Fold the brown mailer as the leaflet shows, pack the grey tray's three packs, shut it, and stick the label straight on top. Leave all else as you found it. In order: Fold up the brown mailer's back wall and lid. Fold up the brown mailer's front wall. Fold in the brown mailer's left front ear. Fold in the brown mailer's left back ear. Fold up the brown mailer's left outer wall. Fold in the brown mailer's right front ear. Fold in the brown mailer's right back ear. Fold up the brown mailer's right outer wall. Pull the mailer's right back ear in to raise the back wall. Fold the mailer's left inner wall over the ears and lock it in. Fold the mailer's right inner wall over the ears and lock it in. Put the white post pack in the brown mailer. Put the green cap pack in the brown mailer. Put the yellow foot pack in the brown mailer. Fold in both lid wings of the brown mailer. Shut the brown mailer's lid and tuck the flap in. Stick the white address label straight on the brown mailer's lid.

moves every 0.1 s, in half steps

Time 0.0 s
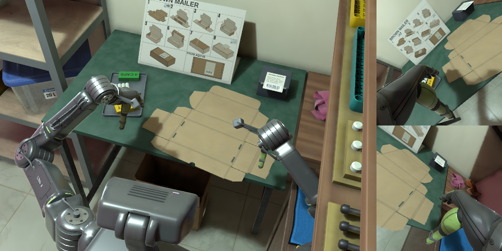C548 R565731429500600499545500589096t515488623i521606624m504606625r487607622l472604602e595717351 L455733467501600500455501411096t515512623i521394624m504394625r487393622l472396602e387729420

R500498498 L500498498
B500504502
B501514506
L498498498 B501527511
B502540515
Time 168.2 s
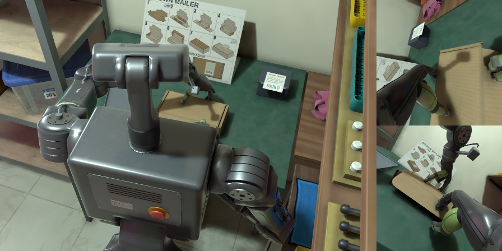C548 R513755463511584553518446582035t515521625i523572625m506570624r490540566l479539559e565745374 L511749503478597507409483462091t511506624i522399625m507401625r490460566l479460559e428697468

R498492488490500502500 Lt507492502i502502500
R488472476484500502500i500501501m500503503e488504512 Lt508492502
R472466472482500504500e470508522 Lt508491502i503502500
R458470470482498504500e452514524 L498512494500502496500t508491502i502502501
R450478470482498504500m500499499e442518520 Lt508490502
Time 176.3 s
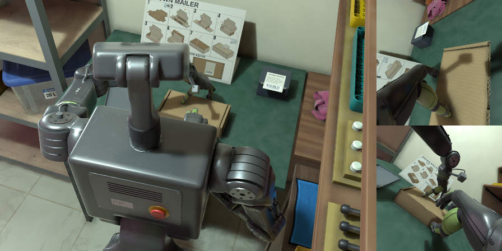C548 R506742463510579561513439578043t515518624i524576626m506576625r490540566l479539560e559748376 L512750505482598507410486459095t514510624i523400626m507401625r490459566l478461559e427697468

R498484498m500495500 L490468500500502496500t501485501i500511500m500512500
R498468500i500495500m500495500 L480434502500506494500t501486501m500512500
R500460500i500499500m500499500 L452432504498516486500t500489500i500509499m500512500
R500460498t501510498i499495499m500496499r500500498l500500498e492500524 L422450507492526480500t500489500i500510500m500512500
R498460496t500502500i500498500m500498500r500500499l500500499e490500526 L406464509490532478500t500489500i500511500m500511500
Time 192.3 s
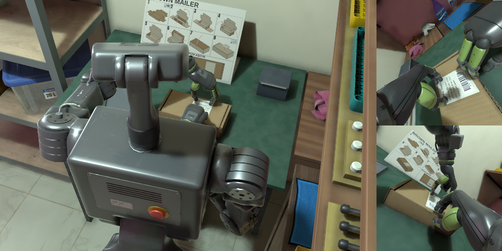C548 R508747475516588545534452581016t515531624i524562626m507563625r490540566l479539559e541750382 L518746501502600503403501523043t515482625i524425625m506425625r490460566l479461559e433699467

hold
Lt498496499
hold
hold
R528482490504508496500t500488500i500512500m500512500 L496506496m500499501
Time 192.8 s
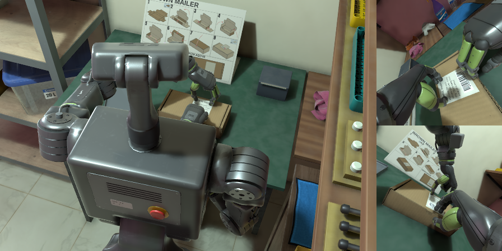C548 R509747475516587546534452580017t515531625i524562626m507563625r490540566l479539559e541750382 L518746501502600503403501523042t515482624i524424625m507424625r490460566l479461559e433699467

R558466478508516494500t500480500i500518500m500519500 L494492492498502500500
R568460471510518492500i500518500m500517500 L492486480m500500501
R566458469512520492500e528498488 L490484468t501502500
R564458469512520492500 L486490462e468500502
R564458473510520490500m500501500 L486498464t501503500m500501499
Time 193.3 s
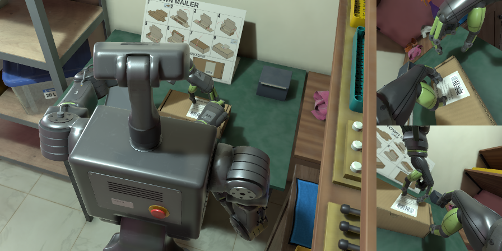C548 R528736468531581550544441568055t515512624i524582626m507582625r490540566l479539559e547750378 L515744494502600502403501524041t514480624i524425625m507424626r490460566l479461559e427700467

R566460473510520490500 L490512474
R560464476510518492500 L496522486498500500500
R536478486506510494500 L496506490t501500501
R512492494 L494486486
L492482478
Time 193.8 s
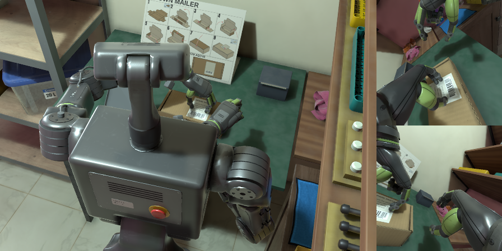C548 R539730464540576551547435560056t515511624i524582626m507582625r490540566l479539559e551750376 L513745490502600501403502524042t515482625i524425625m507425625r490460566l479461559e423701466

L490488470
L486496464
L488502466
L492514478
L498524490
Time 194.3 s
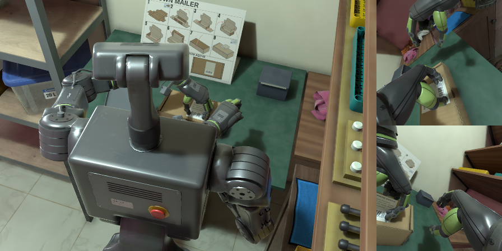C548 R539730464541576550547435560056t515511624i524582626m507582625r490540566l479539559e551750376 L511747483502600501403502524042t515481625i524425625m507425625r490460566l479461559e418703465

L500518498
hold
hold
hold
L490472502500496498500t499500499
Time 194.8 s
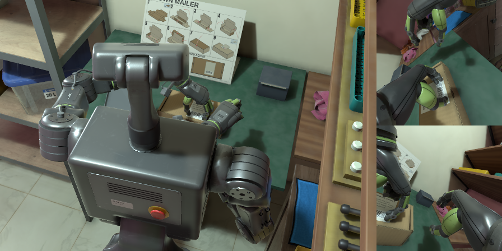C548 R539730464541576550547435560056t515511624i524582626m507582625r490540566l479539559e551750376 L511747483501600501403501524042t515482625i524425625m507425625r490460566l479461560e418703465

L478436506500492498500e472466508
L454426514500482498500t499500500
L430442517500472500500
L418452519498466500500
L418454519498466498500
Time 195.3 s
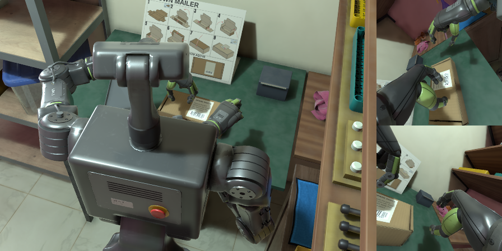C548 R539730464541576551547435560056t515511624i524582626m507582625r490540566l479539559e551750376 L494731488502600501400502501042t515482624i524425625m507425625r490460566l479461560e403695464

L420456521500466498500
L426460521500470500500
L454476510500482502500
L486490502
hold
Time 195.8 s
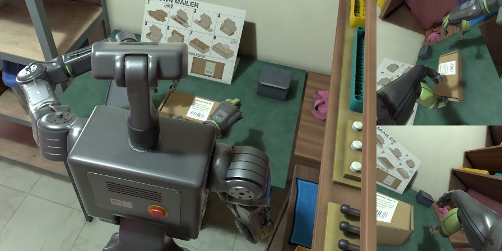C548 R538730464541576550547435560056t515511624i524582626m507582625r490540566l479539559e551750376 L481724491502600502402502483042t515482625i524425625m507425625r490460566l479461560e389691460

L504498498500500500500
hold
hold
hold
hold
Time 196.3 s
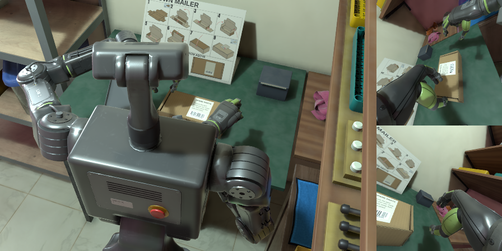C548 R538730464541576550547435560056t515511624i524582626m507582625r490540566l479539559e551750376 L482724491502600502402503483042t515482625i524425625m507425625r490460566l479461560e389691460

hold
hold
hold
hold
hold
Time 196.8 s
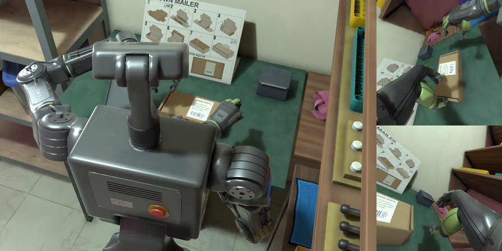C548 R539730464541576550547435560056t515511624i524582626m507582625r490540566l479539559e551750376 L482724491502600502402503483042t515482625i524425625m507425625r490460566l479461560e389691460

done
